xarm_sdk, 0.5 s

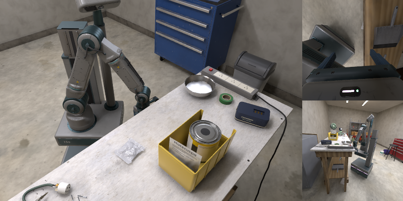R 89 354 644, 0 0 -100, 71 70 0, 110. Camera 933 396 1589, -74 0 -67, -1 100 1
arm.set_servo_cartesian([88.8, 354.2, 644.2, -179.8, 0.2, 134.5])
arm.set_gripper_position(847)

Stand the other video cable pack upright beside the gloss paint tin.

arm.set_servo_cartesian([88.8, 353.4, 596.1, -179.8, 0.2, 134.6])
